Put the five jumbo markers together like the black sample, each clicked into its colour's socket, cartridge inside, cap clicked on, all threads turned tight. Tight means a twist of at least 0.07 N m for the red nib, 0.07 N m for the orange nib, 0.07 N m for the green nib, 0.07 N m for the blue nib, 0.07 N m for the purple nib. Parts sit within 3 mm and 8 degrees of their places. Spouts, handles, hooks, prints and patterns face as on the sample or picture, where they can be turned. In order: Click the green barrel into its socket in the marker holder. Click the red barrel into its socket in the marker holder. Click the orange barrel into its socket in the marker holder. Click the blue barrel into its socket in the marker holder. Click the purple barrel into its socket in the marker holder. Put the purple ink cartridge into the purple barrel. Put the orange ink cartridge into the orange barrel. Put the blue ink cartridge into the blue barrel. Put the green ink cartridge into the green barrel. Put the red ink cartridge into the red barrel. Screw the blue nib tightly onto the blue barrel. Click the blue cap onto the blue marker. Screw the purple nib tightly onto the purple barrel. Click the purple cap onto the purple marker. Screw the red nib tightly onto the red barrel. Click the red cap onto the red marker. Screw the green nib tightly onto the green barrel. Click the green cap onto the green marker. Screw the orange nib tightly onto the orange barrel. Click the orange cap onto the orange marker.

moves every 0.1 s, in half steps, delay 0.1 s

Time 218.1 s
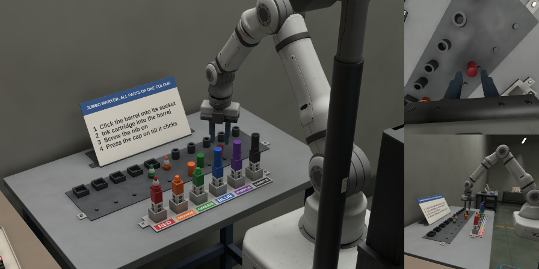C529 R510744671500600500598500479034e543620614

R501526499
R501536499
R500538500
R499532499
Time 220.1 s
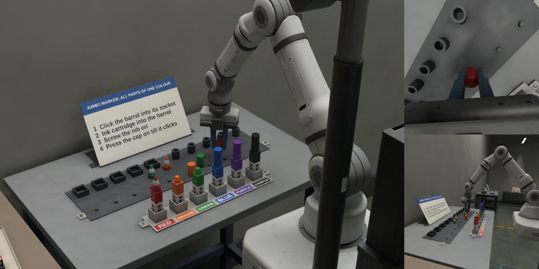C529 R509745668500600500599500483022e542619613

R459434427500462500500
R454442417499456499500
R452452413499452499500
R451456412500452500500
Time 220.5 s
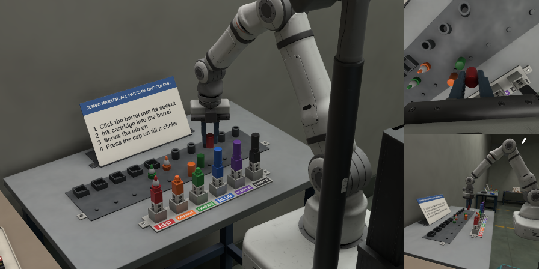C529 R501734655501600500600499508022e543613602

R449460410499452501500
R448460409499452501500
R448464409499450499500
R448464409500450500500
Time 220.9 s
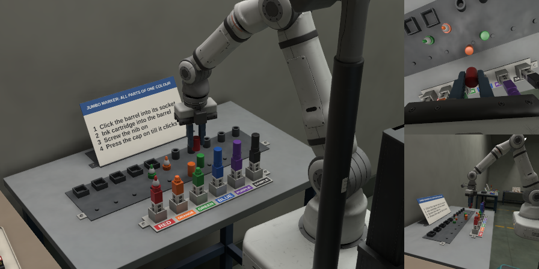C529 R490725635501600500589499545022e543607587

R449464407500450500500
R449466407499450501500
R449468407497450500500
R448472409497450500500
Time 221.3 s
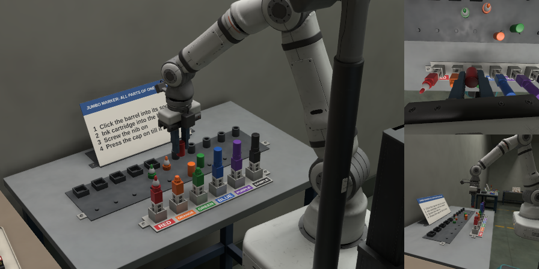C529 R481719619500600501571499570022e544604579

R446474407500450500500
R448480409500450500500
R454492420500458500500
R466504439497466500500
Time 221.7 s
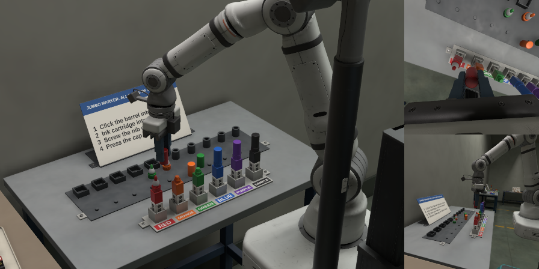C529 R470715600501600501543499590022e542603572

R480514463497480500500
R489516482499490501500
hold
R499504499
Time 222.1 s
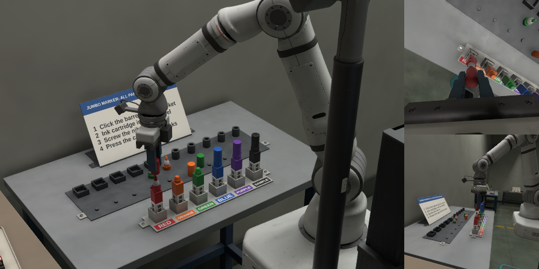C529 R466717594501600500531500595022e539604570

R500500500500500500500
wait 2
R501514501
R500528503
R499536501
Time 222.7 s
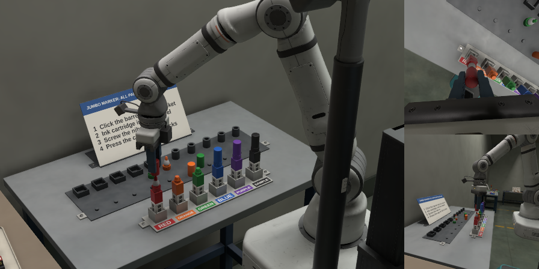C529 R466718594500600500531500595022e538605570

R499532501
R501526499
R501522499
R500516500
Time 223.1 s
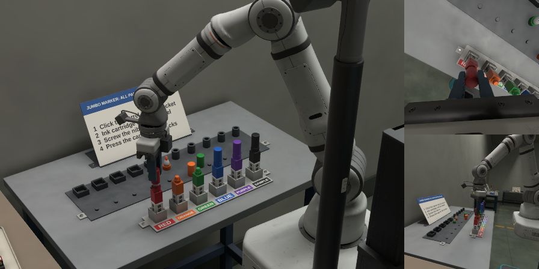C529 R466725594500600500531500595022e534607572

R500512500
R500508500
R501510501
hold
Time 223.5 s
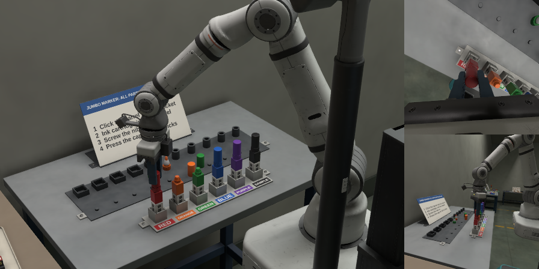C529 R466727594500600500531500595022e534607572

hold
R499500501
hold
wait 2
R500500500500500500513
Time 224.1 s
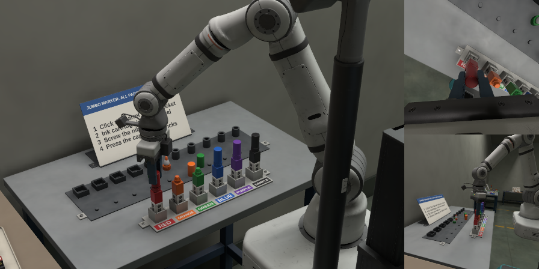C529 R466727594501600500531500595022e534607572

hold
hold
R500500500
hold
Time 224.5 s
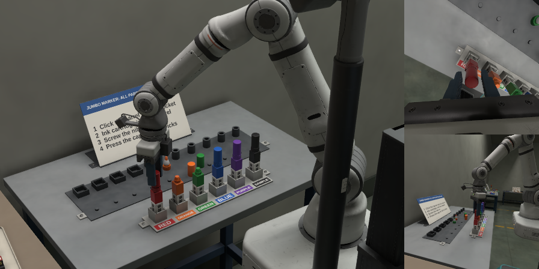C529 R466727594501600500531500595035e534607572

R500490500
R501474499
R503462500
R503458500
R501470501
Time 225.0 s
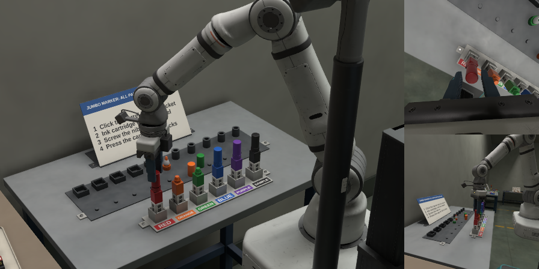C529 R467721594501600500531500595035e537605571

R500484500
hold
R500500500500500500472
hold
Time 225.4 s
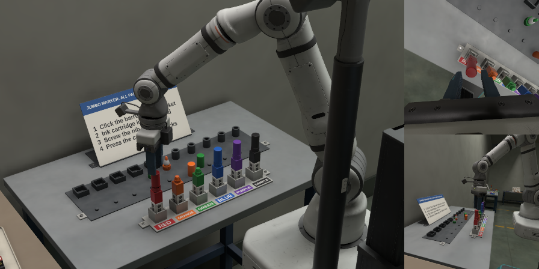C529 R467718594501600500531500595035e538605570

hold
hold
hold
hold
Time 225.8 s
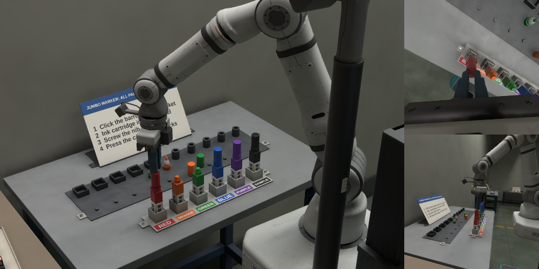C529 R467719594501600500531500595004e538605570

hold
R500502500
R500504500
R500508500
R500510500
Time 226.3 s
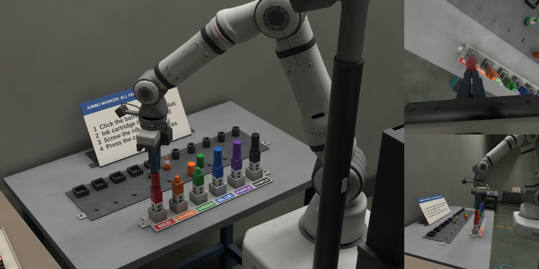C529 R467719594501600500531500595004e538605570

R500510500
R500510500
R500512500
R500516500
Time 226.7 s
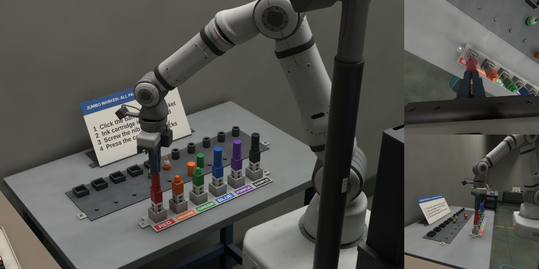C529 R467720594500600500531500595004e537605571

R500520500
R500524500
R500528500
R500530500
R500532500
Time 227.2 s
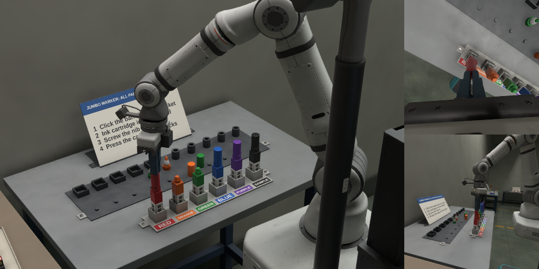C529 R467721594500600500531500595004e537605571

hold
hold
R500514500
R500496500
R500486500
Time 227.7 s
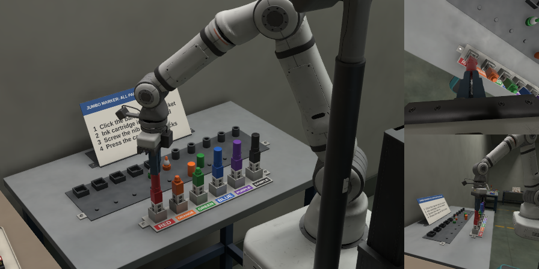C529 R467721594501600500531500595004e537605571

R500478500
R501482499
R500492500
hold
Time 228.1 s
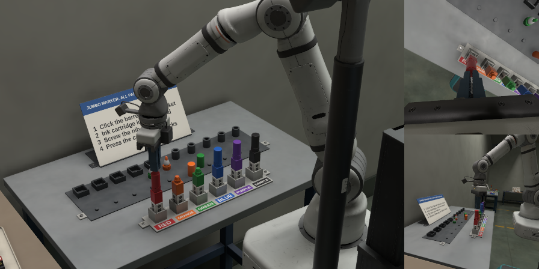C529 R467718594501600500531500595004e539604570

hold
hold
R499480510500488500500
R497464521500474500500
R495470544500450500500
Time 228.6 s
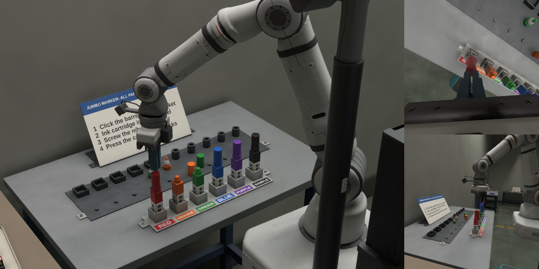C529 R467717594501600500529500596004e539604570

R490494561500428500530
R488514573501416499500
R489524574501414501500
R490530573501414501500
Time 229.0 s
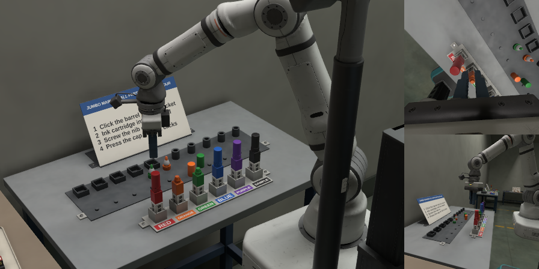C529 R465714607501600500478500598021e536606576

R490534573500414500500
R489538574501412499500
R489540574501412501500
R490544573501414501500
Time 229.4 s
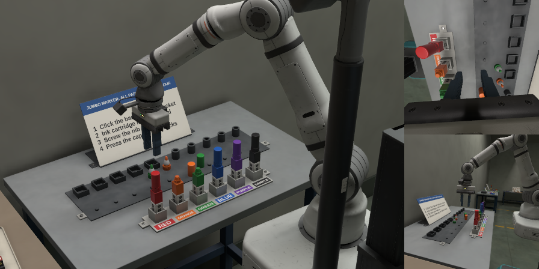C529 R463722622501600500427501568034e529612585

R490548573501414501500
R489556574501414499500
R492560571500416500500
R493562558500430500500
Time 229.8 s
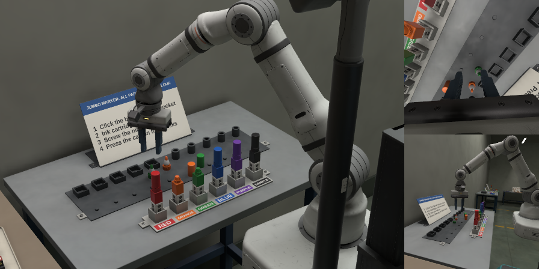C529 R461732636501600500401501515034e522620595

R495556541501450501500
R497544521501470501500
R499530510501486501500
R500516503
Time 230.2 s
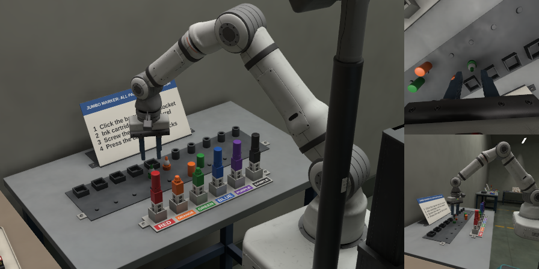C529 R460741643501600500401501485034e519625600

hold
hold
R500498500
hold
R500508500
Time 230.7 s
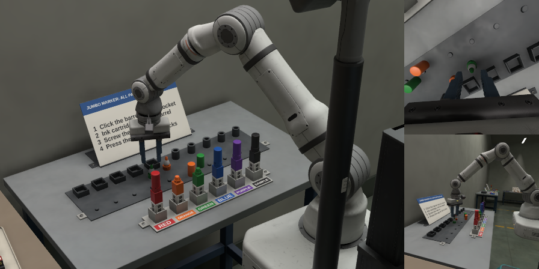C529 R460744644500600500401500483034e518626601

R500524500
R499540499
R499550499
R500548500
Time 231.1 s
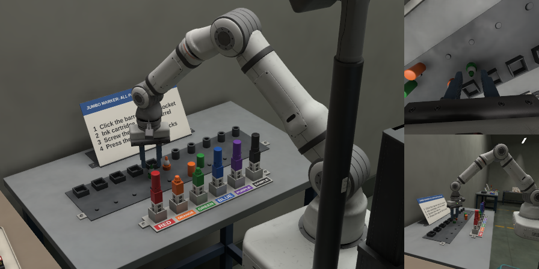C529 R459750644500600500401500483034e516629602

R500538500
R500522500
hold
hold
